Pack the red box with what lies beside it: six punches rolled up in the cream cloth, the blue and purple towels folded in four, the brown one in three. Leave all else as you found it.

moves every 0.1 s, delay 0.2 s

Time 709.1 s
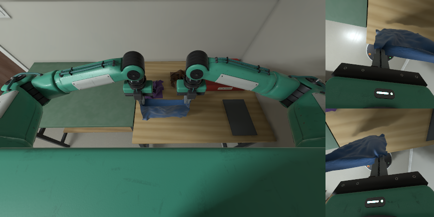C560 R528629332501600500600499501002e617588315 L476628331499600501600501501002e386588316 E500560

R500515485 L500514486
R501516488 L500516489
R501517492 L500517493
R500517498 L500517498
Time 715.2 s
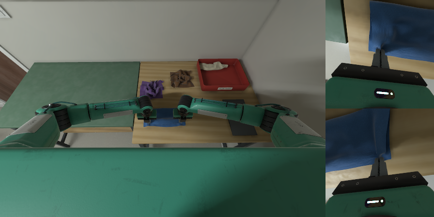C560 R529696338500600500600500501002e610613303 L477695337500600500600500501002e393614304 E500560

R495506500 L505506499
R495506499 L505506499500500500500
R495506499 L505506499
R496506499 L504506500
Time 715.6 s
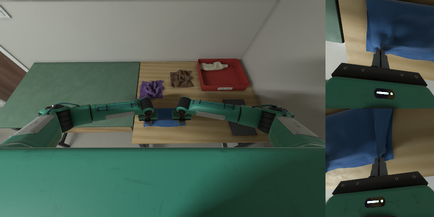C560 R527699337500600500600500501002e608615303 L479698336500600500600500501002e395616304 E500560

R496505499 L503505500
R499504499 L500503499
R503502499 L497502499
R506500499 L495501499
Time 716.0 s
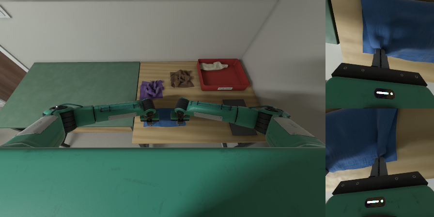C560 R525702337500600500600500501002e606617303 L481701337500600500600500501002e398617304 E500560

R506500499 L494501499
R506501499 L494500499
R505501500 L495500499
R503500500 L497500499
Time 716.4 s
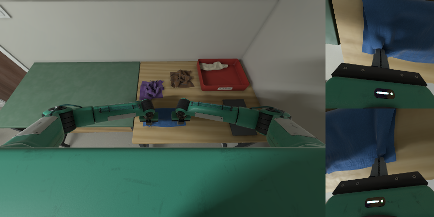C560 R527702337500600500600500501002e607617302 L479701336500600500600500501002e397617303 E500560

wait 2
L500500499
R500500499
R500501499 L500501499
R500501499500501500510 L500501499500500500510
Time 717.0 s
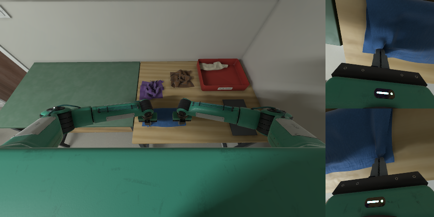C560 R528703337500600500600500501002e608617301 L478702336500600500600500501002e396617303 E500560

R501500499500501500506 L498501499500500500506
R503500499500500500506 L497500499500500500506
R504500499 L496499499
R504499499500500500506 L496499499500500500506
